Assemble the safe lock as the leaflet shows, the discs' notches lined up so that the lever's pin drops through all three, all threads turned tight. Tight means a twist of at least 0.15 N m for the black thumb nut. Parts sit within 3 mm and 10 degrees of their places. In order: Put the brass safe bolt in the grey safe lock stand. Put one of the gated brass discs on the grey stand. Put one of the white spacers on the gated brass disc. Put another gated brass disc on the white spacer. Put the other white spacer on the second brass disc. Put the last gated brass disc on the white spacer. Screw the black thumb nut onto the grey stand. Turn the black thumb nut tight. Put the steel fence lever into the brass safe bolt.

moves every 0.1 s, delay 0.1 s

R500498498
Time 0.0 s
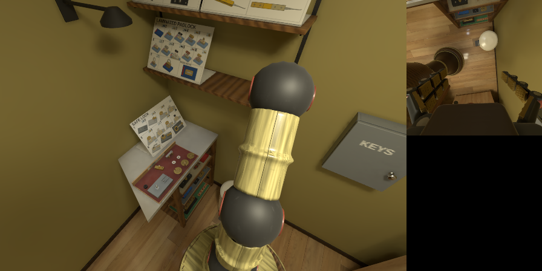C545 R568680399500600500565500576132e543542325

B502500504
B506500515
B512499529
R498499500 B518499542
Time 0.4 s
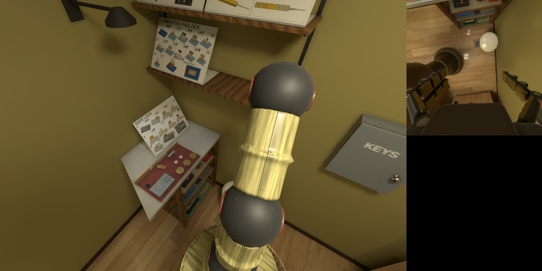C545 R568680399500600500565500576132e542542325

B523500553
B526500562
B529500569
B530500573
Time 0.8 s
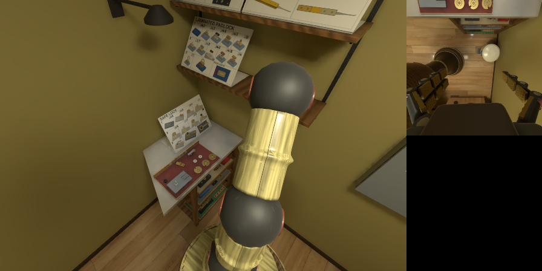C545 R568681399500600499565500576132e544542323

B530500573
B529500569
B527500563
B523500554
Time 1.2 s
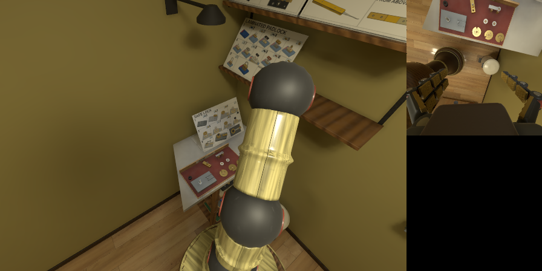C545 R568681398500600499565500576132e545541323

B518499543
B513499530
B507500515
hold
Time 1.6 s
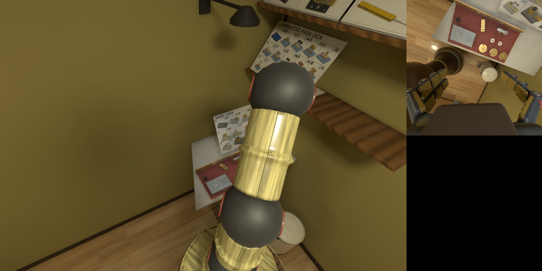C545 R569680398500600499565500576132e544541324

hold
hold
hold
hold
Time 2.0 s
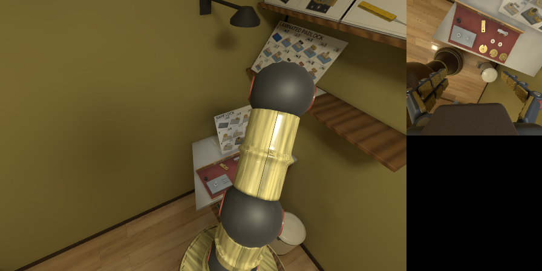C545 R569680399500600500565500576132e542541325

hold
hold
hold
R498505503500500500460
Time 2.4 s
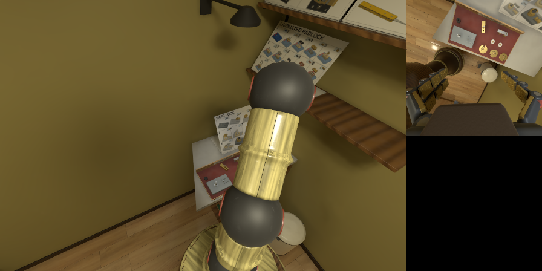C545 R568680399500600499565500576132e543542325

R494514509501500500460
R490527517501500500460
R487536524
R485541527
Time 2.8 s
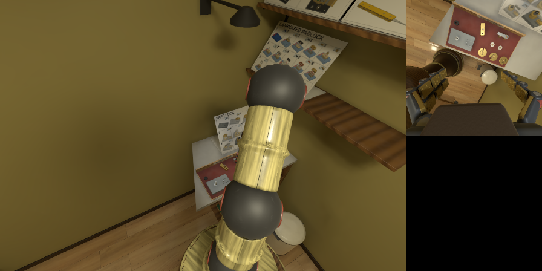C545 R565689405500600500565500576130e543545332

R484542527501501500460
R484542527501501500460
R484541526501500500460
R484541527502500500460
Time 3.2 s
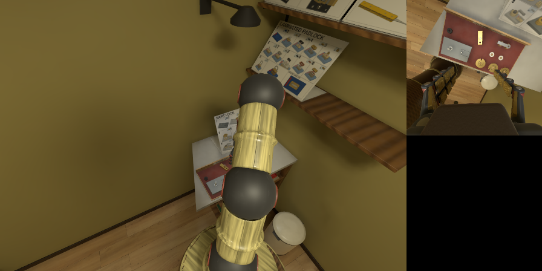C545 R559706416500600499565501576102e543559348

R484542527502500501460
R484543527502501501460
R485543527501501500462
R487543524
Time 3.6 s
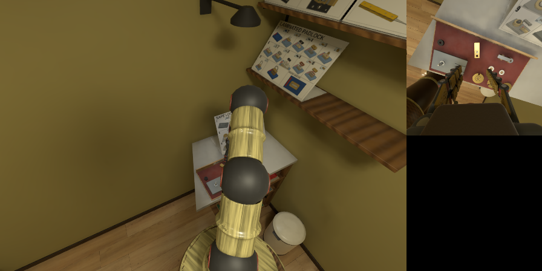C545 R551728430500600499566501575061e541575363

R489541519
R493533510
R497523504
R500513500
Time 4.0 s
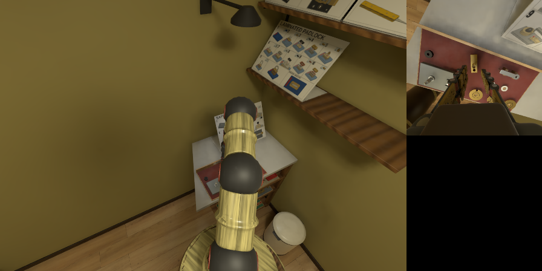C546 R548745436500600499566501575036e539591372

R500507499
R500502499
R500501499
hold
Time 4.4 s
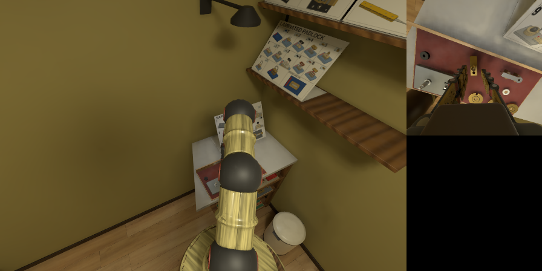C545 R547749437500600500566500575036e539595375

hold
hold
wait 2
R500496497
hold
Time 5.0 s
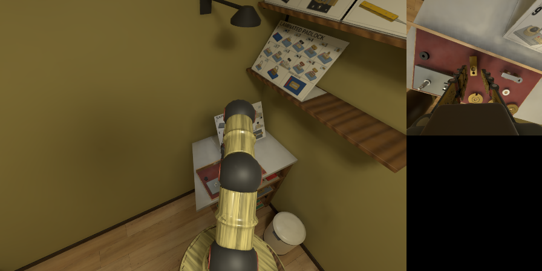C545 R547749437500600500566500575036e539595375

R500497497
hold
hold
hold
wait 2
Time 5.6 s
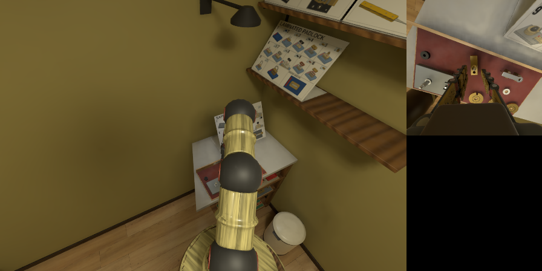C545 R547749437500600500566500575036e539595374

hold
R500503499501501500500
R500509499
R500516499500501500500
R499519500500502500500
